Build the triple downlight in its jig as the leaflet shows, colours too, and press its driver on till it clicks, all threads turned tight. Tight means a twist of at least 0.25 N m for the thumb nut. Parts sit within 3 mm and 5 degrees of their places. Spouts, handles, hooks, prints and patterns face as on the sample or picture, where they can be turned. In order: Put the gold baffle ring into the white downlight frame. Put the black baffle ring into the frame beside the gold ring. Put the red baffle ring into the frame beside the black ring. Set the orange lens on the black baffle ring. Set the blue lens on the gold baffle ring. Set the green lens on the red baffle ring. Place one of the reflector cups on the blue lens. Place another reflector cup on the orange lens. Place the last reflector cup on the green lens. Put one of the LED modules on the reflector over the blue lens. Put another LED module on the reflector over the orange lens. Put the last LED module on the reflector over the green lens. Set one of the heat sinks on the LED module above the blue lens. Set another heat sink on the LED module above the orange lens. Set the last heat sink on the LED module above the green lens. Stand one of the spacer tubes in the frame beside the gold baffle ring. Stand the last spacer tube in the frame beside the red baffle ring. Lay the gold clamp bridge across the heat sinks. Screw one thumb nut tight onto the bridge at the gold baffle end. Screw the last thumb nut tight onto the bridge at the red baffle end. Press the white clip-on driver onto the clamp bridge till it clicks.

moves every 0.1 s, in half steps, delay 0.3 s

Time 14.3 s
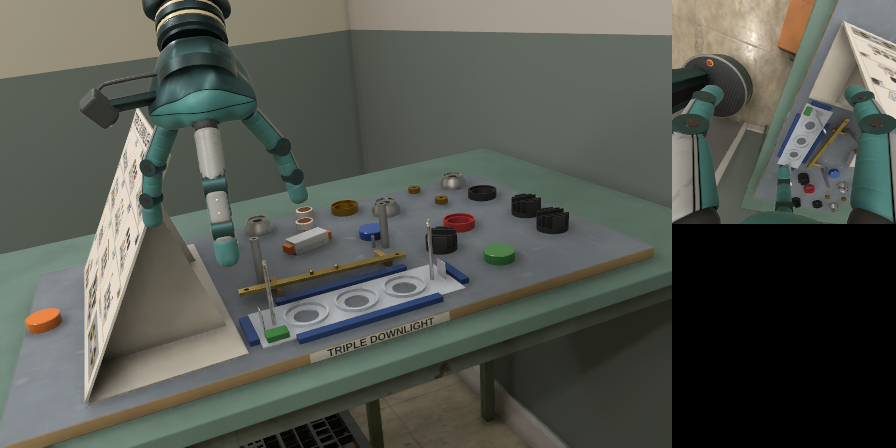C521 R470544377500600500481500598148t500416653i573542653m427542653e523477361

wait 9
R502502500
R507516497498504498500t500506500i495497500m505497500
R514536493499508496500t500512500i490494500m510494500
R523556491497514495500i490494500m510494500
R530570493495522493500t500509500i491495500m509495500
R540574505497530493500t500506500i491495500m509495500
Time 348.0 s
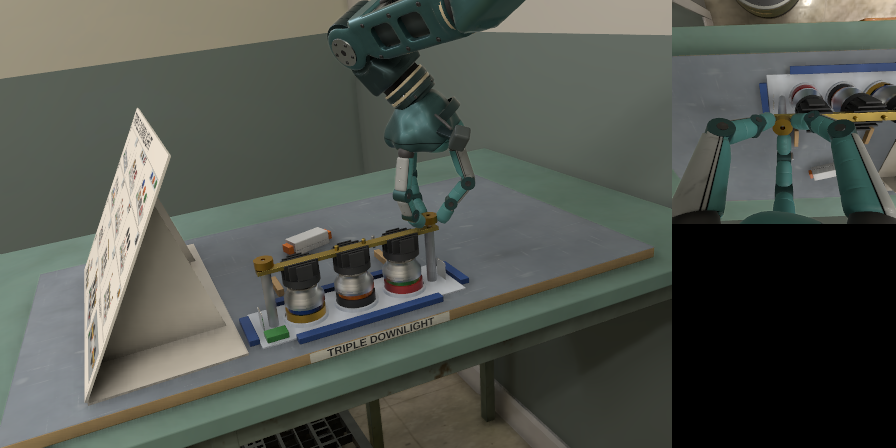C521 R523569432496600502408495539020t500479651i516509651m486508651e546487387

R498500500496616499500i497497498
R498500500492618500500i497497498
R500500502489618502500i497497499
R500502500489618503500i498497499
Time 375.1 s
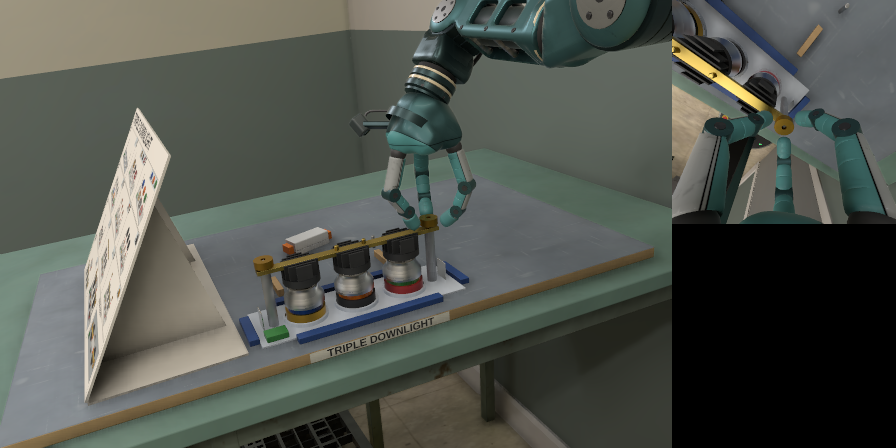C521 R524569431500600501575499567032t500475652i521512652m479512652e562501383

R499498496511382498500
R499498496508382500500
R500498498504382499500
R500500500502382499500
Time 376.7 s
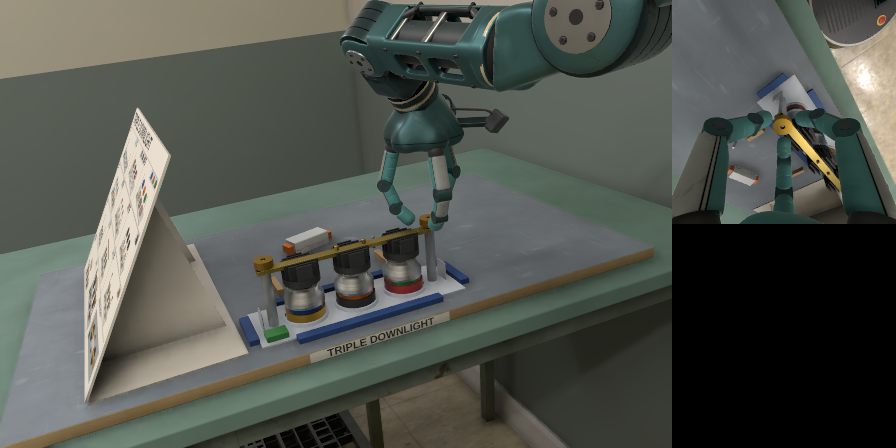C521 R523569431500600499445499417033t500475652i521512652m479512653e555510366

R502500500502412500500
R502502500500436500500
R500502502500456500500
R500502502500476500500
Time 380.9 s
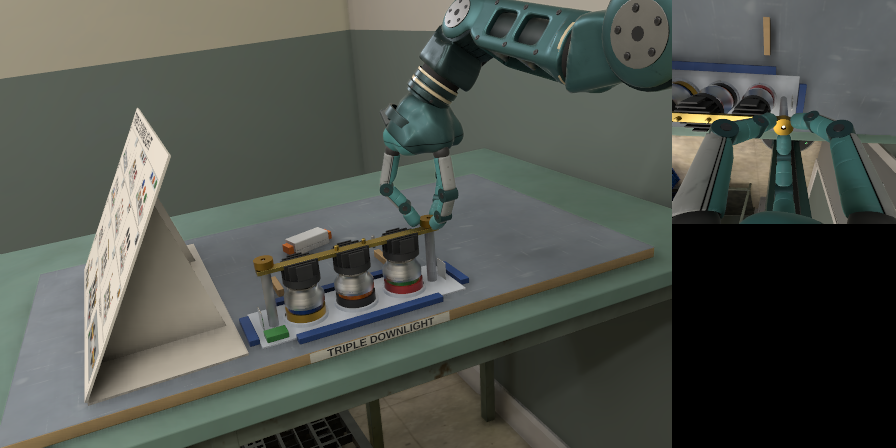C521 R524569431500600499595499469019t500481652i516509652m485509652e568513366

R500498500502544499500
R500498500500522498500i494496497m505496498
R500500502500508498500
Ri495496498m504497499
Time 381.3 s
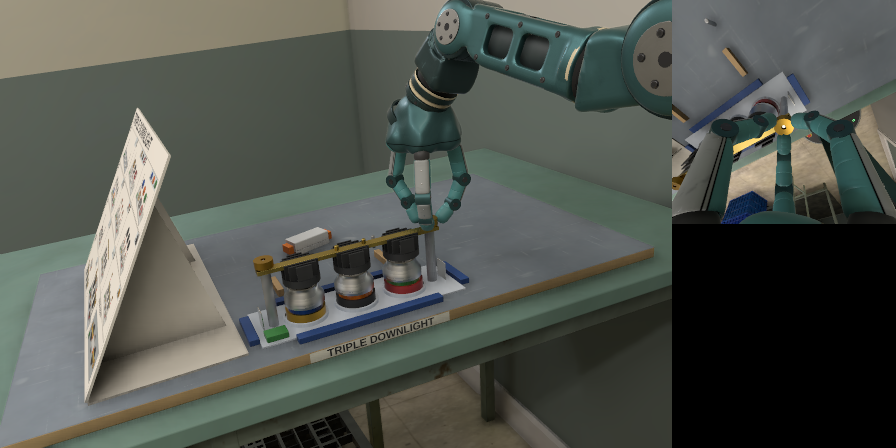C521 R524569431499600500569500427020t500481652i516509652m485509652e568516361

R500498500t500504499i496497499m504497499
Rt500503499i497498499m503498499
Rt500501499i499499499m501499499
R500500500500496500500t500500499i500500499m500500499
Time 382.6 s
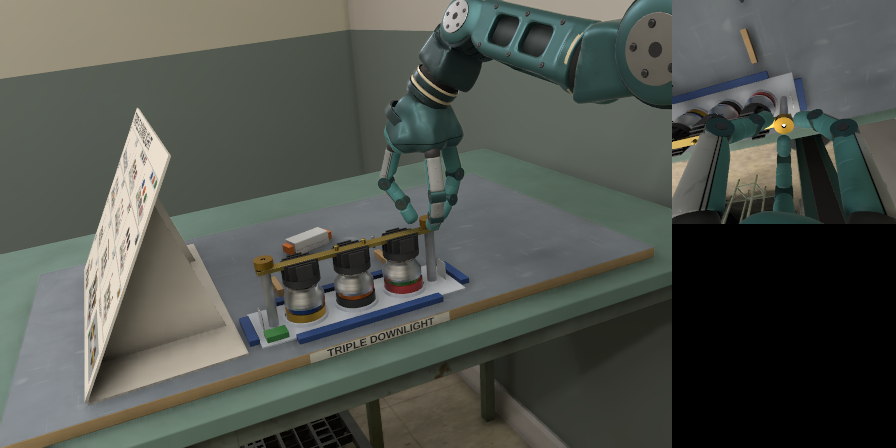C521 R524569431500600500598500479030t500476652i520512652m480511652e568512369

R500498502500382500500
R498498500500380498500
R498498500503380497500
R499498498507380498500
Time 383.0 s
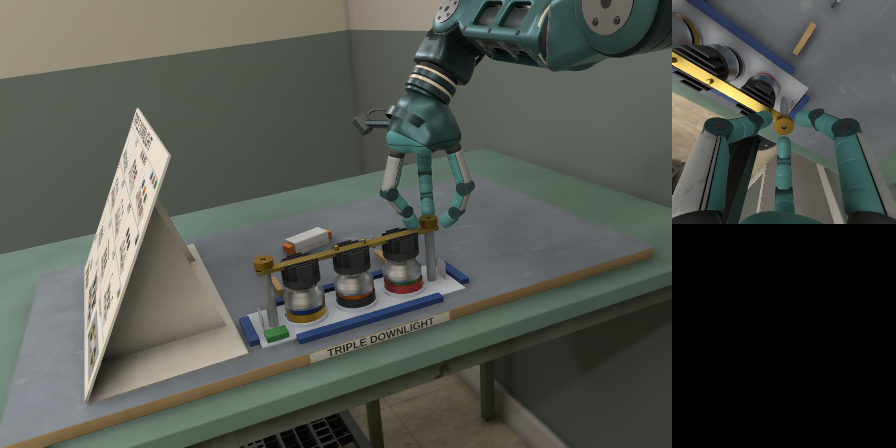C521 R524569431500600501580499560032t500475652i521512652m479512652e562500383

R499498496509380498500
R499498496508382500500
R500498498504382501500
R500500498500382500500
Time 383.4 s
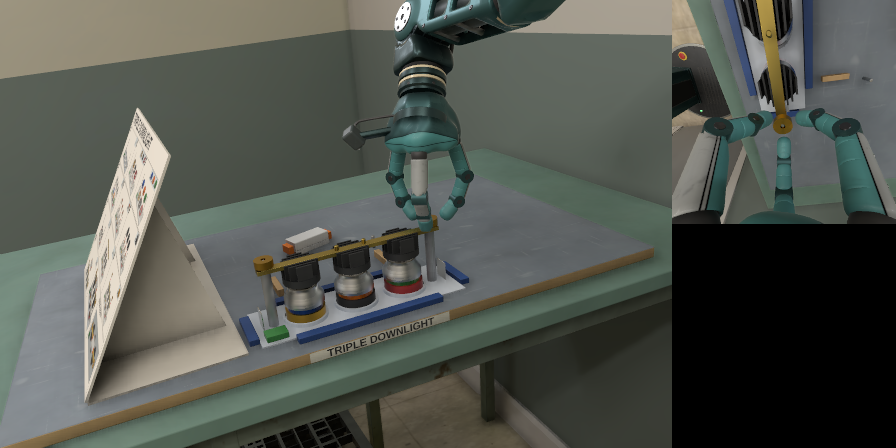C521 R524569432500600505506495600032t500475652i521512652m479512652e552487391

R500500500499380498500
R498502500496380493500
R498502500497382489500
R498502500498380489500
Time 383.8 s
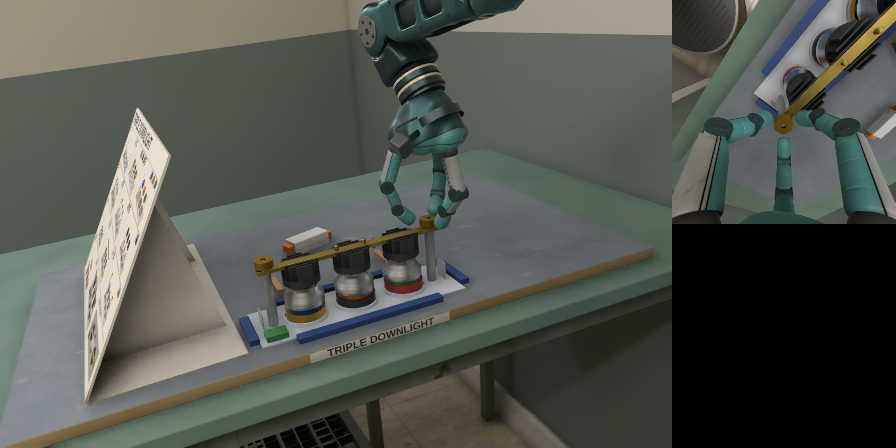C521 R523569431494600505429493570032t500475652i521512652m479512652e547487388

R500502498501382494500
R502500499503396497500
R503502497502412499500
R502502499500434500500
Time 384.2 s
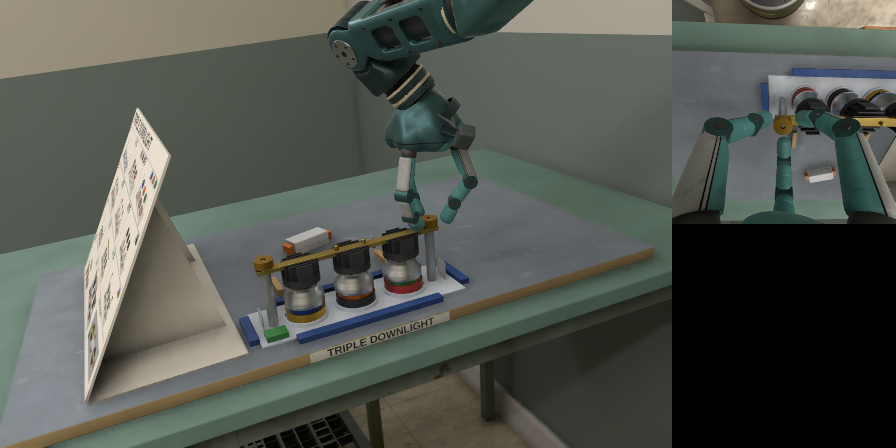C521 R523569431499600500400499491032t500475652i521512652m479512652e547497378

R502502500500454500500
R500502500500478500500
hold
R498500500500500500500
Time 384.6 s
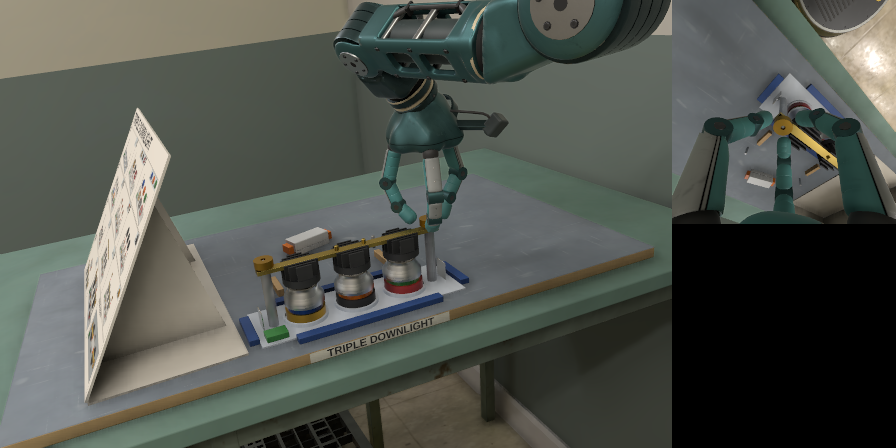C521 R524569431500600500421500438032t500475652i521512652m479512652e552506369

R500500500
Rt500502500i498499500m502499500
Rt500504500i496498500m504498500
R500500500500504500500t500504500
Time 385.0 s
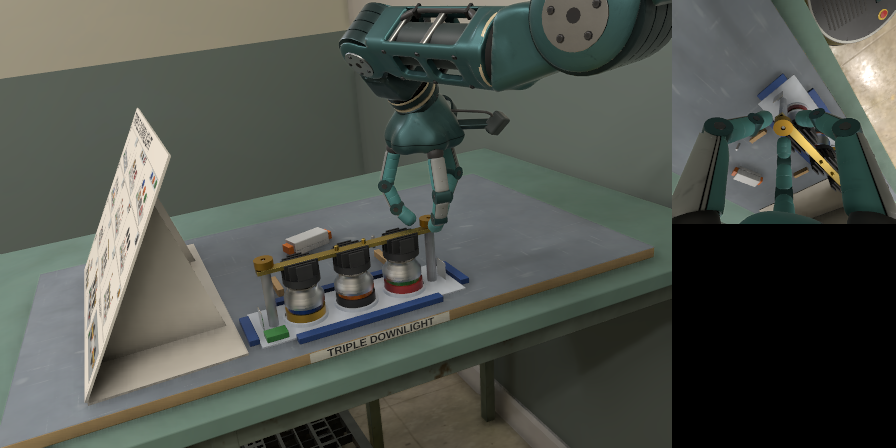C521 R524569431500600500426500433032t500475652i521512652m479512652e552507369

R500500500500510500500t500504500i496498500m504498500
R500500500500520500500t500501500i499500500m501499500
R498498500500542500500t500503499i495497498m505497498
R498500500500566500500t500503499
R500500500500588500500
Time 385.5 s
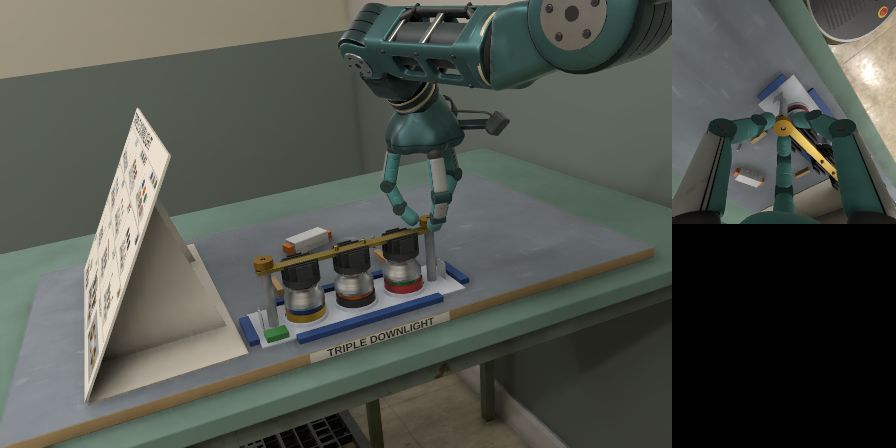C521 R524569431500600500422500437024t500480652i518510652m482510653e552506370

R500500500500602502500m503498499
R502498500499608506500t500503499i499499500
R502496500500610508500
R502496499504612509500t500504498i498499499m504498498
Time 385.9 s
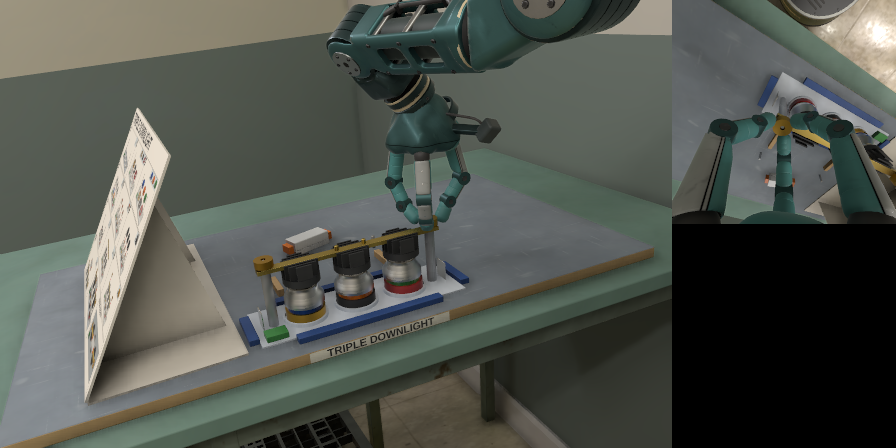C521 R523569431499600501401500484020t500480652i515509651m484509652e546495379

R502498499504610507500i497498498
R500498498503610505500t500505498i496497498m505497498
R500498500501608502500i495497498m506496498
R500498500498596500500m506496497
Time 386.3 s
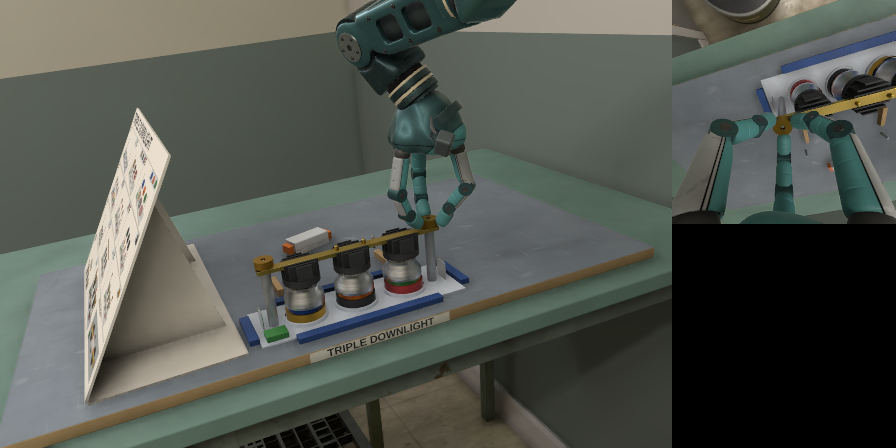C521 R523569431495600504419494559020t500481652i515509652m484509652e547487388

R500498500496582499500i495497498m506496497
R500500500496560501500i496497498m505496497
R500500498496540501500t500503499i497498498m504497498
R500500498498522501500m504497498
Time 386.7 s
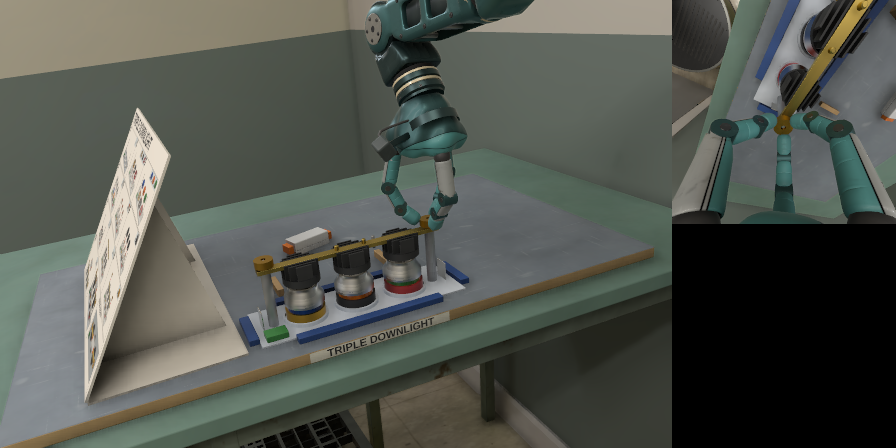C521 R523569431499600507479493598020t500481652i515509652m484509652e551487391

Rm504497498
R500500498500500500500
hold
R500500500500502500500t500504498i494496497m506496497
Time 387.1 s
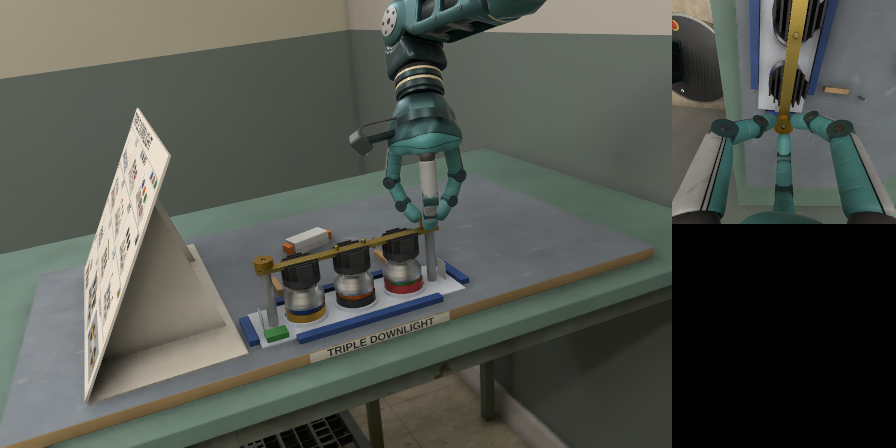C521 R523569431500600505505495600020t500481652i515509652m484509652e553488391

R500500500498512500500
R500500500496524501500
R500500500496542501500t500503499i497498499m504497498
R500500500496558501500
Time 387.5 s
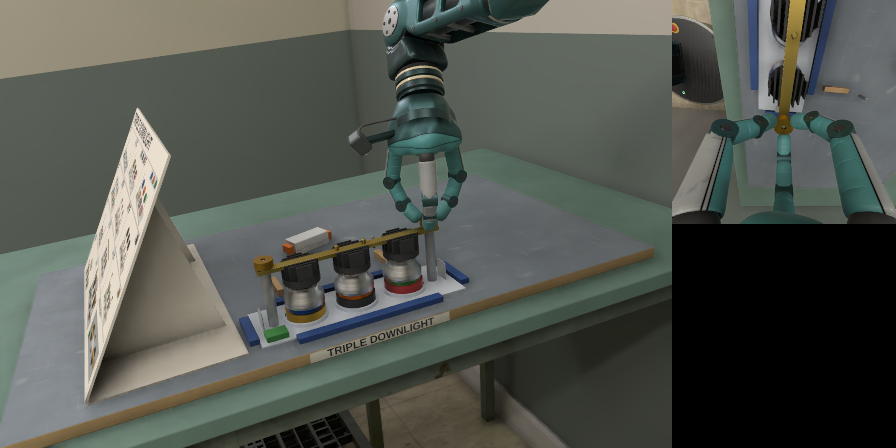C521 R523569431501600505508495600020t500481652i515509651m484509652e553488391

R500500500495568503500i497498499
R500500498497566503500i496497498
R500502498498552501500
R500502498500536500500i495497498m505497498
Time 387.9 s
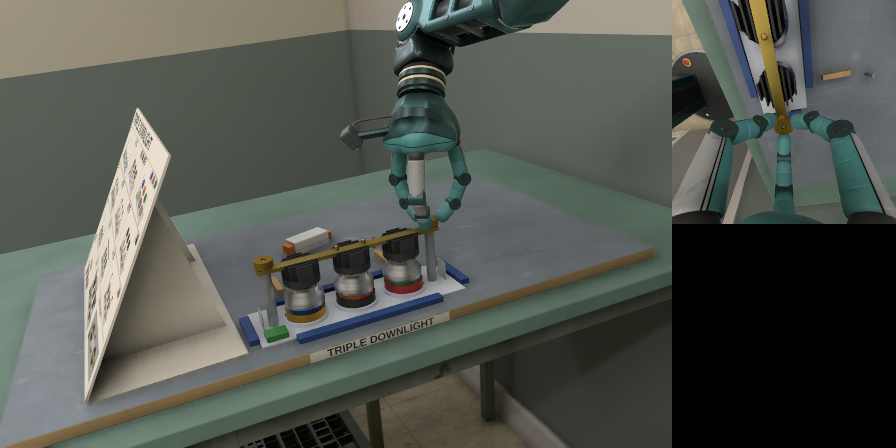C521 R523569431501600501545499590020t500481652i516509652m484509652e558493389

R500502498500518500500t500504499i494496498m506496498
R500500498500506500500t500504498i494496497m506496497
Ri494496497
Ri494496497
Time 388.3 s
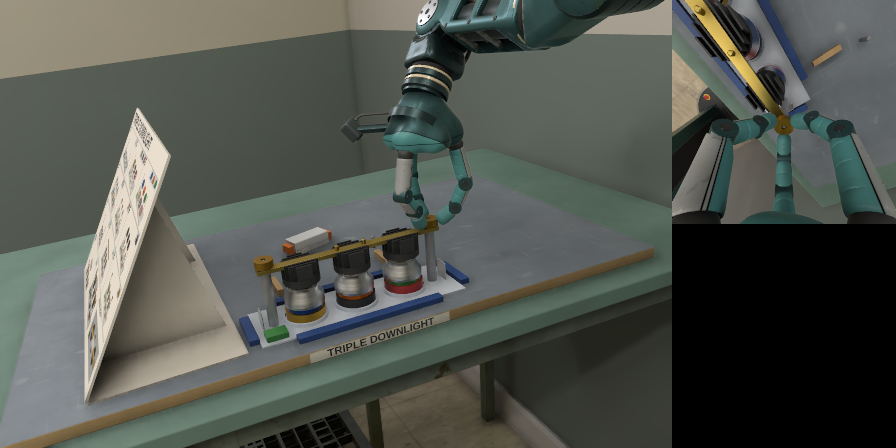C521 R524569431500600500568500574020t500482652i516509652m484509652e561499385

Rt500503499i495497498m504497498
Rt500501500i498499500m501499500
R500502498500496500500t500499500i501500500m499500500
R500500498500488500500t500499500i501501500m499501500
R500500500500476500500t500498500i502501500m498501500
R500498500500454500500t500497500m498501500
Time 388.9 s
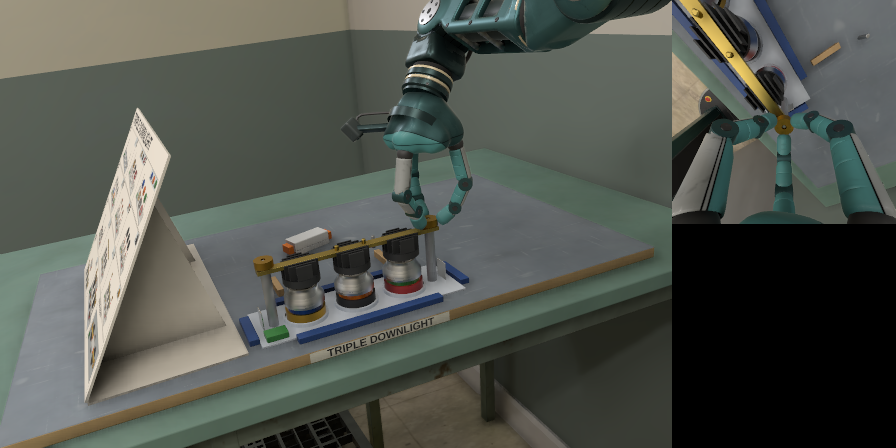C521 R524569431500600500567500574021t500481652i516509652m484509652e561499385

R500496502502436499500t500496500i503502499m496502500
R498498500505426497500
R498500500507428498500t500498500i502501500
R499500498506442499500m498501500
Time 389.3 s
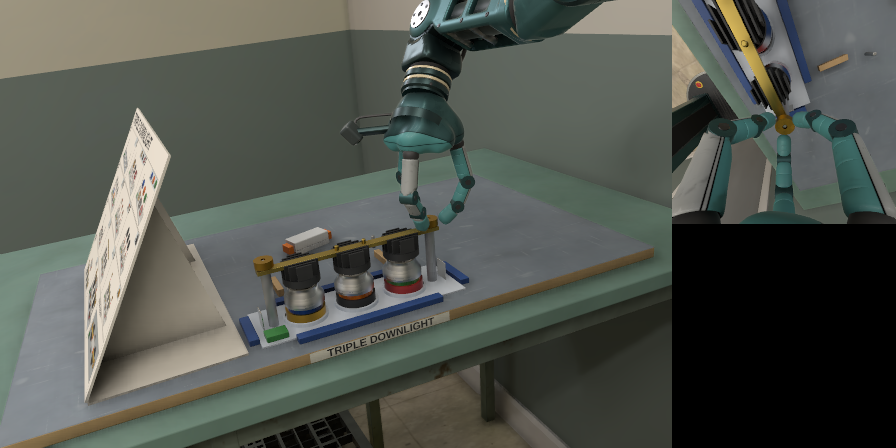C521 R524569431500600501542499591026t500478652i518511652m482511652e558493389

R500500498504460499500t500499500i501501501
R502502499502478499500
hold
hold
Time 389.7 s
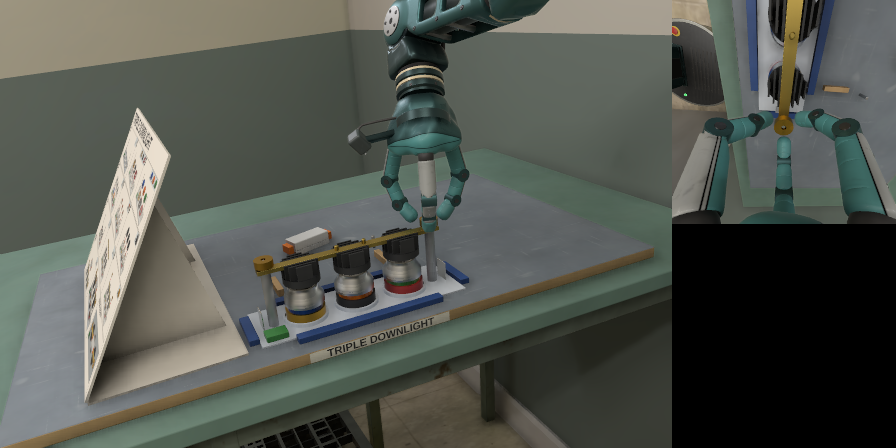C521 R524569431500600505501495600031t500476652i521512652m479512652e553488391

hold
hold
hold
R498498501
hold
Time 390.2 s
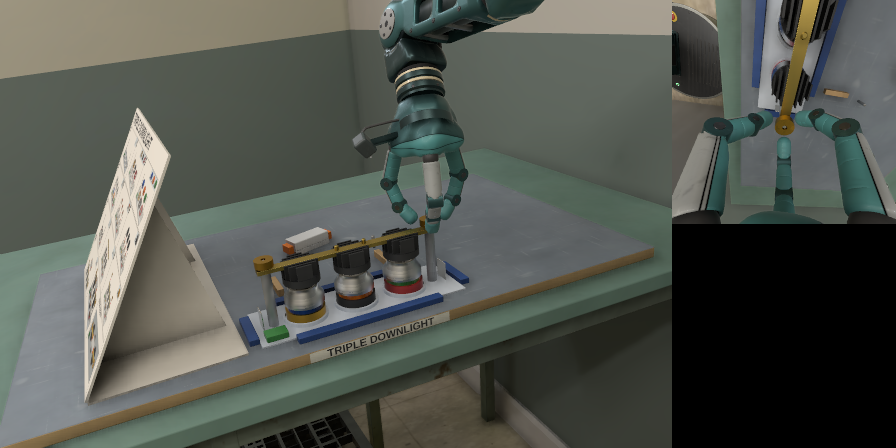C521 R524569431500600506497494600032t500476652i521512652m479512652e552487391

hold
hold
R502502499
R502504499
hold
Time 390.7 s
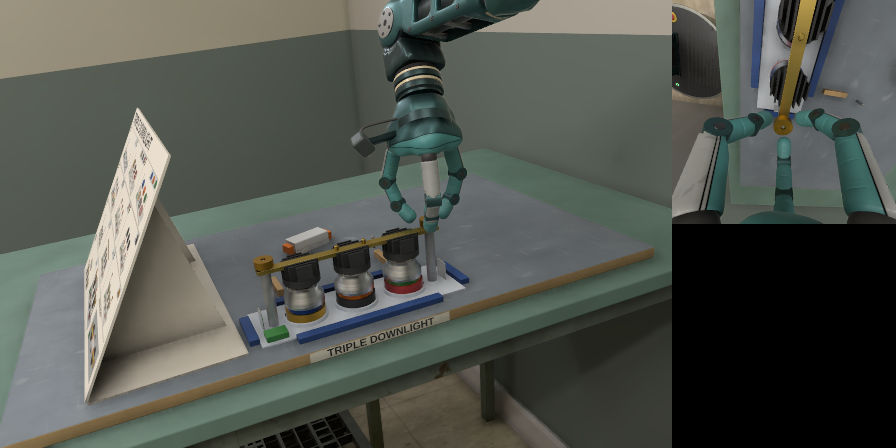C521 R523569431500600506498494600032t500476652i521512652m478512652e552486391

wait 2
Rt500504500i495497500m504497500
Rt500510500i490494500m509495500
R498500500500502500500t500511500m510494500
Rt500507497i490494495m510494495
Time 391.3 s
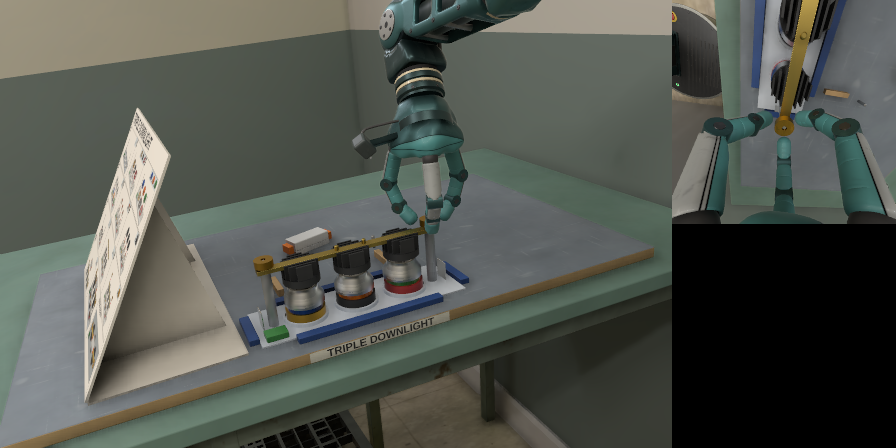C521 R524570431500600506498494600032t500476652i521512652m479512652e552486391

R500502500500504500500t500514492i480488486m520489487
R500502500498506500500t500522485i471483476m529483477
R500500500498510500500t500519489i474485481m525485482
R500498500498516501500t500519489
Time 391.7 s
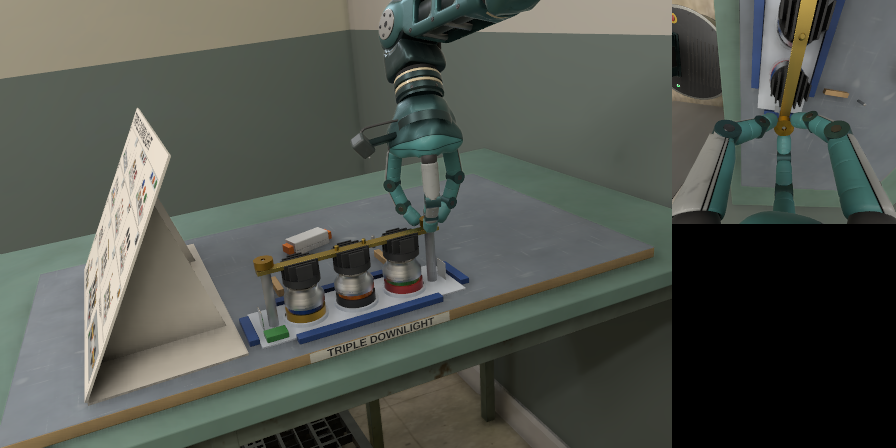C521 R523570431500600506499494600019t500482652i515509653m484509653e552486392

R500498500498526501500
R500498500498536501500
R500498500496546501500
R500498500496554501500
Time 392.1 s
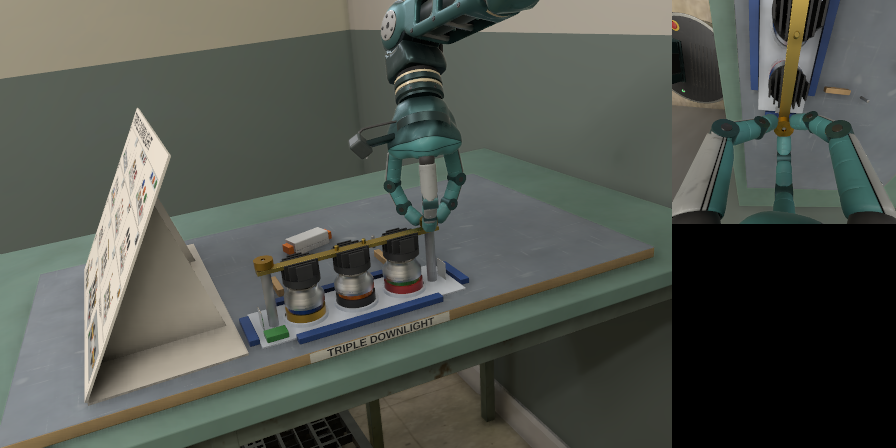C521 R523570431501600504508496600017t500483651i514508651m485509651e553486392

R500498500496556501500
R500498500497556503500
R500498500500558502500t500522487i472483478m528484478
R500498500500558500500t500525485i469482475m532482475
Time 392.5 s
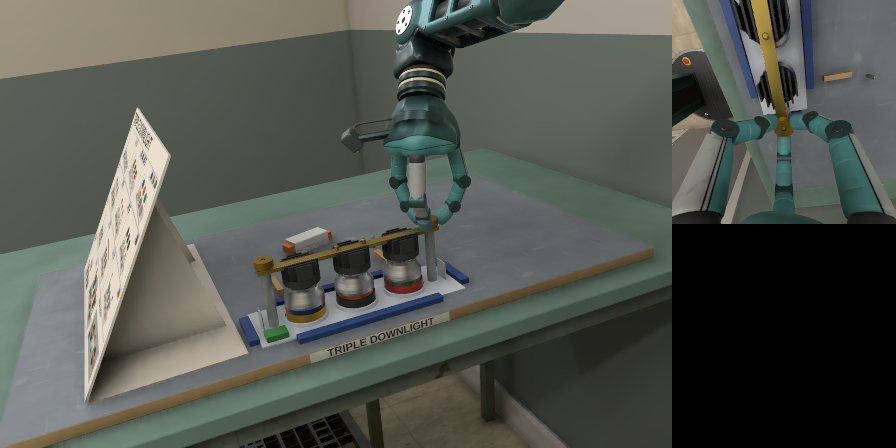C521 R523570431501600501541499591017t500483651i514508651m485509651e557492389

R500498500500558500500t500527482i466480471m534480471
R500498500500558500500
R500498500502558500500
R500498500502558500500
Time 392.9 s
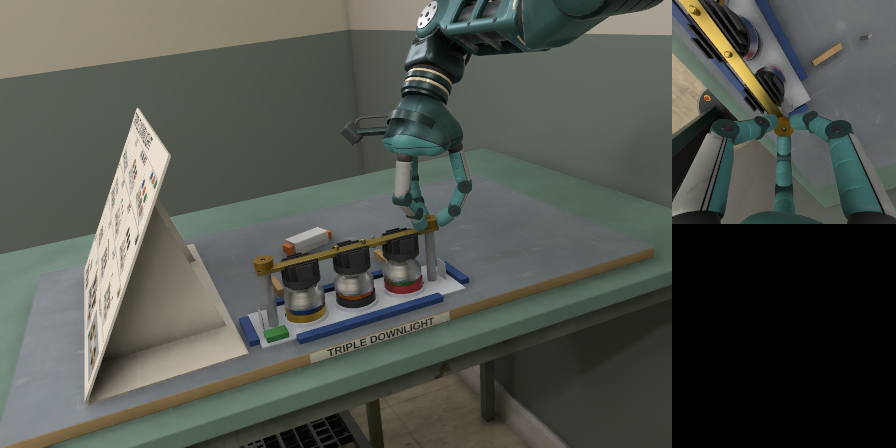C521 R523570431501600500574500567017t500483651i514508651m485509651e562501383

R500498500500558502500
R500498500500556502500
R500498500500544500500
R500498500500528500500
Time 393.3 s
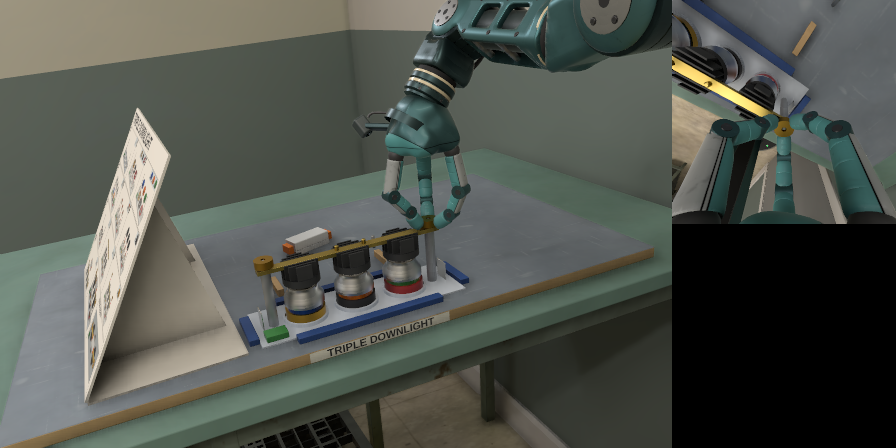C521 R523570431501600500595499532016t500484651i514508651m485509651e566507376

R500498500500522500500
R500498500502520500500
R500498500502520500500
R500498500500524500500
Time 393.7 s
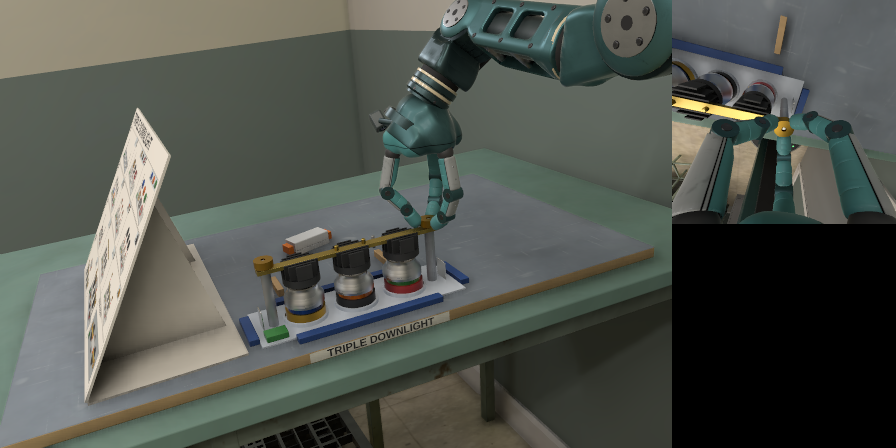C521 R523570431500600499600500505016t500484651i514508651m485509651e567510372

R500498500500536500500
R500498500500548500500
R500496500500542500500
R500496500500530500500
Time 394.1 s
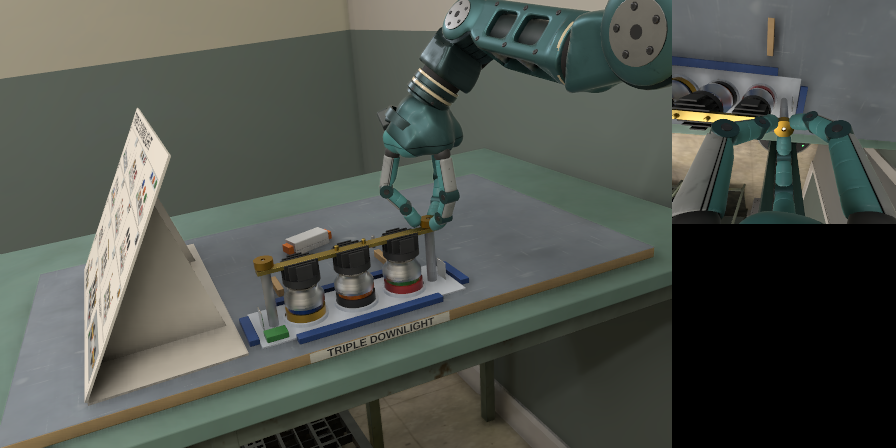C521 R523570431500600500599500489016t500484651i514508651m485509651e568512369

R500498500502524500500
R500498500502522500500
R500498500500522500500
R500498500500522500500
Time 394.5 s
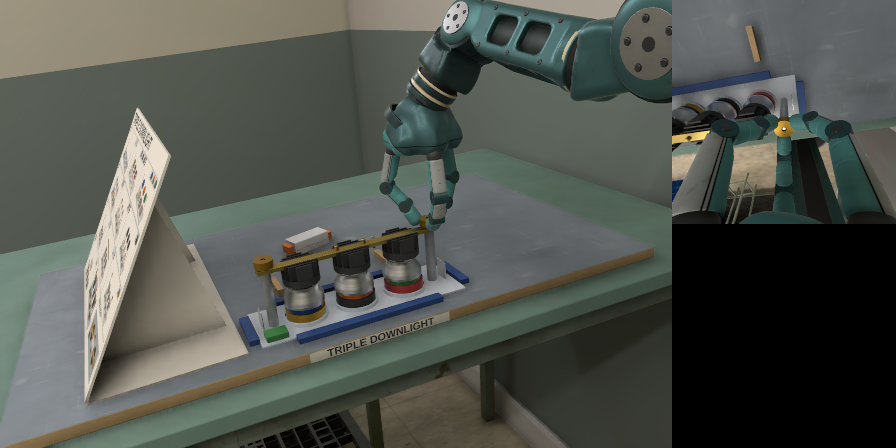C521 R523570431500600499593499464017t500484651i514508651m485509651e568514365

R500498500500522500500
R500498500500522500500
R500498500500522500500
R500498500500522500500
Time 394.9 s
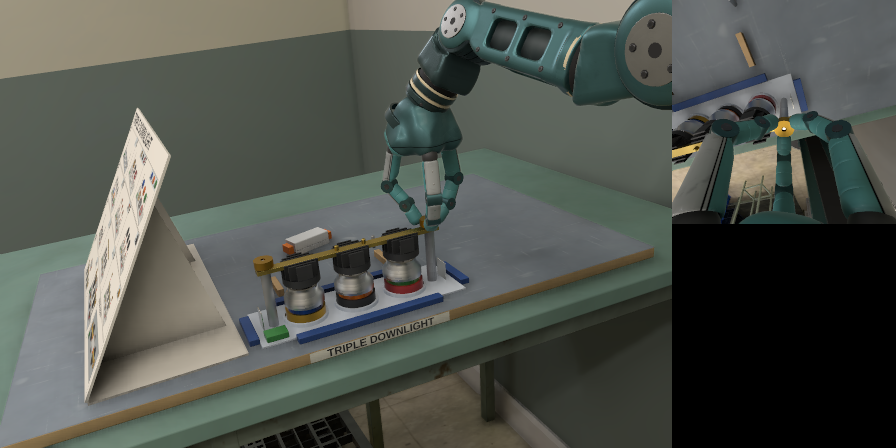C521 R524570431500600500588500452017t500484651i514508651m485509651e568515364

R500498500500522500500
R498498500502522500500
R497498497500526502500t500527483i468482473
R497498495500528500500
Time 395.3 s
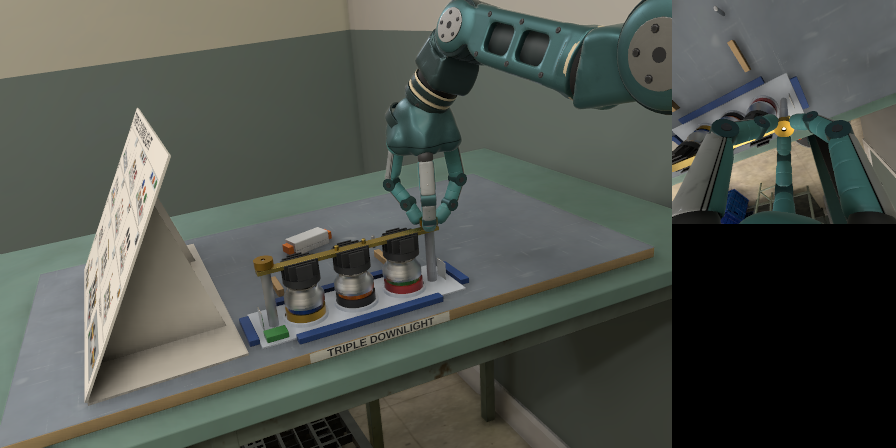C521 R524570432500600500580499440017t500483651i514508651m485509651e568515363

R495500497500520500500i470483474m537479470
R495500497
hold
hold
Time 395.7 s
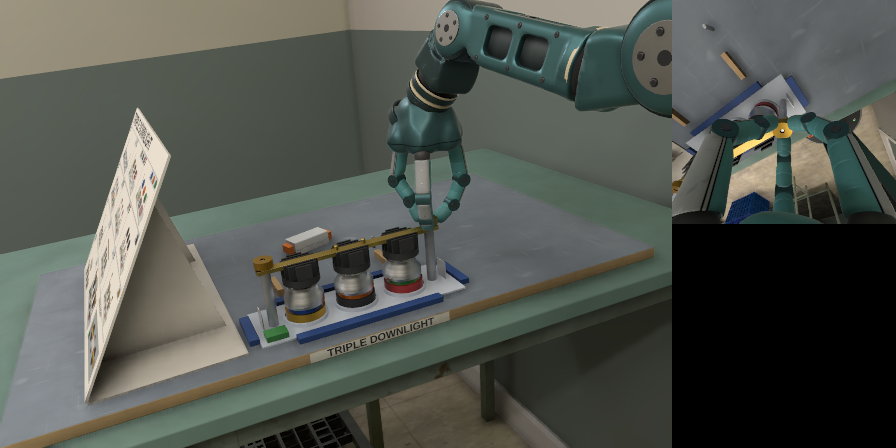C521 R524570432500600500569500428017t500483651i512507650m484510651e568516361

R500500500
hold
hold
hold
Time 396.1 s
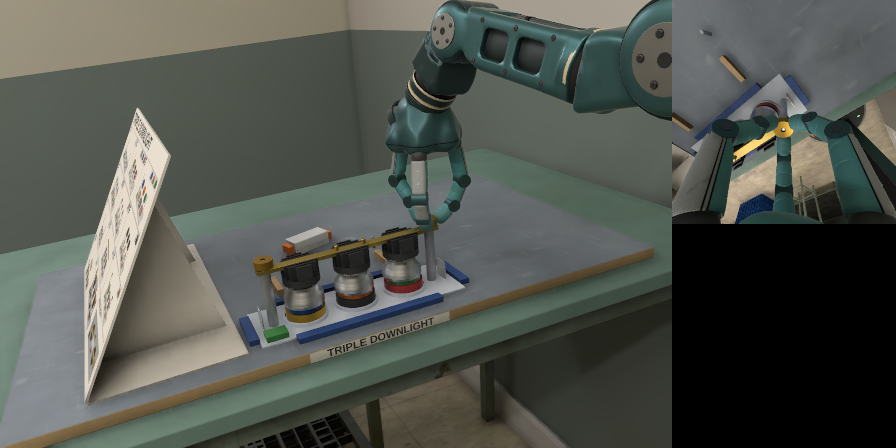C521 R524570432500600500568500426017t500483651i513508651m484509651e568516361

R500500500
hold
Ri468482474m536478469
hold
Rt500526484i469483475m534479471
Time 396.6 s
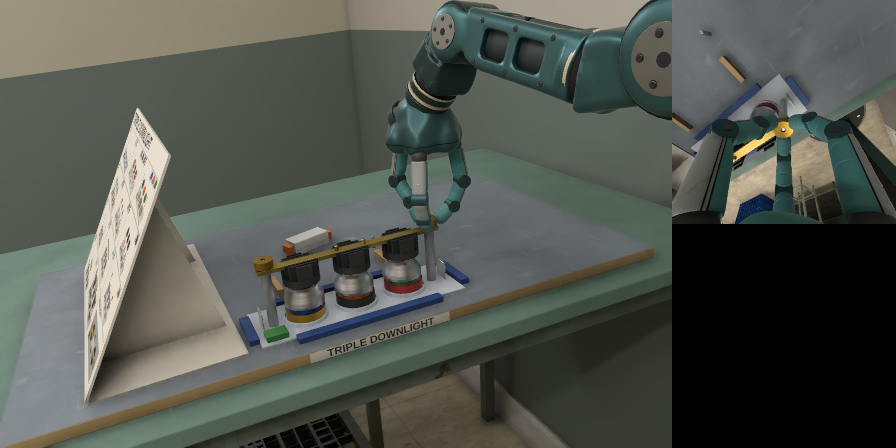C521 R524570432500600500568500427017t500483651i513508651m484509651e568516361

Rt500513493i484491490m518489489
Rt500499500i499500500m501500500
Ri501500500m499500500
Rt500499500i501501500m499501500
Rt500499500i501501500m499501500
Rt500497500i502501500m498501500
Rt500496499i503502499m497502499
Rt500498499i502501499
Rt500498500i504502500m498501500
Rt500498501i504502501
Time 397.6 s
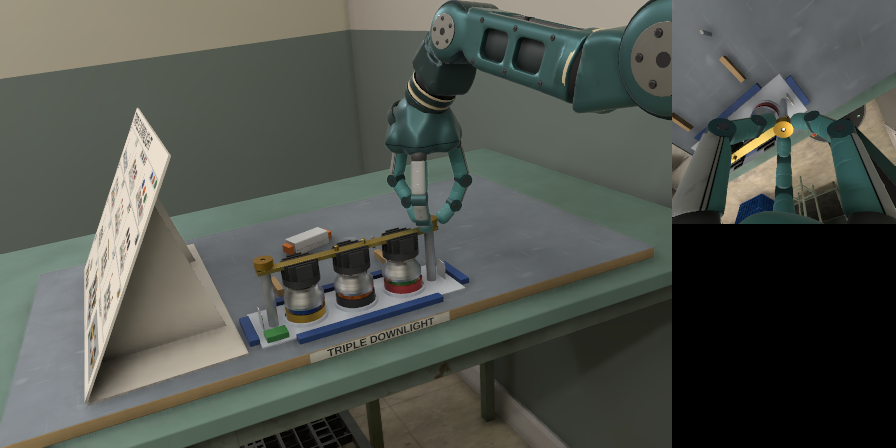C521 R524570432500600500568500426025t500479651i517510651m481511652e568516361

R499500498t500497502m499501501
R499498498
R499498498i502501501
R499498498
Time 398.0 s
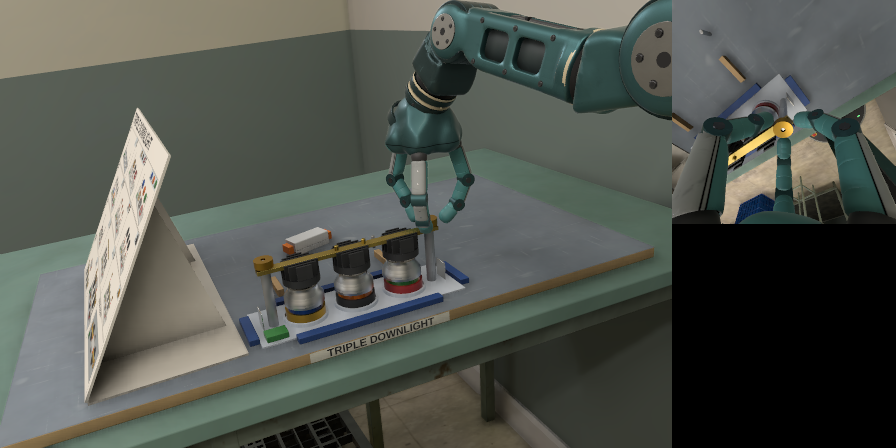C521 R524570432500600500568500426032t500476651i520512651m478512652e568516361

hold
hold
hold
hold
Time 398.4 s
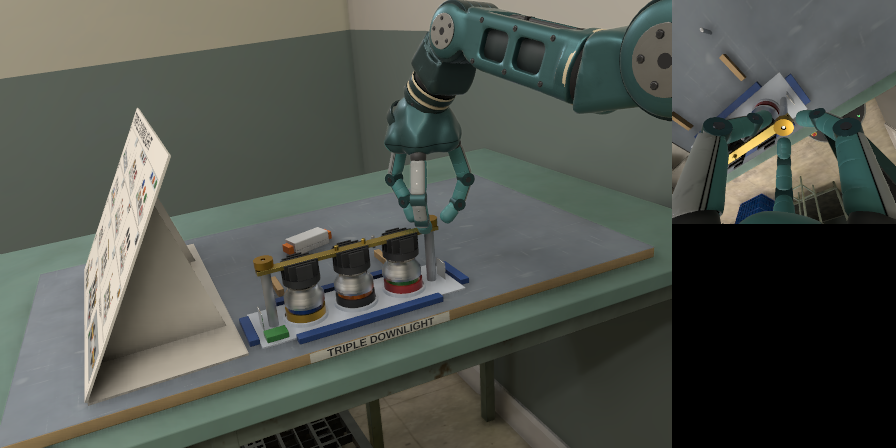C521 R523570431500600500568500426034t500475652i522513652m478513652e568516361

R500500500500496500500
R500498500500486500500
R500496500500472500500
R500496500500450500500
R502498500500430500500
R500500502500418500500
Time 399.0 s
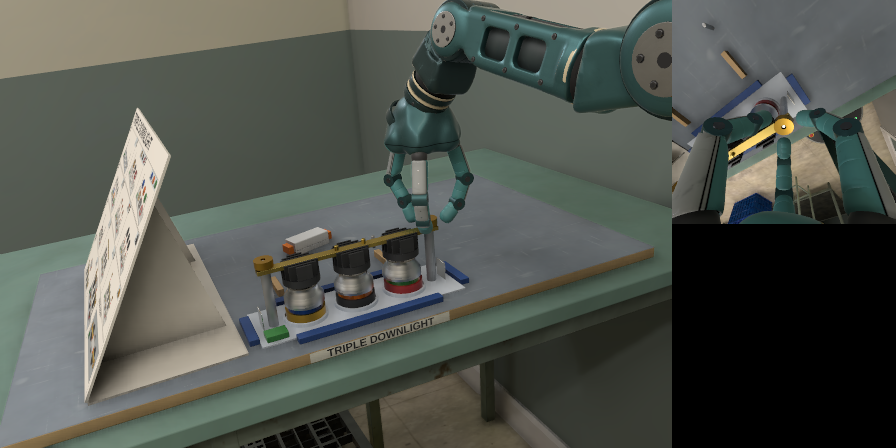C521 R523569431500600500575500434034t500475652i522513652m478513652e568516361

R500500502500420500500
R500502502500436500500
R500502500500456502500
R500500500500476502500
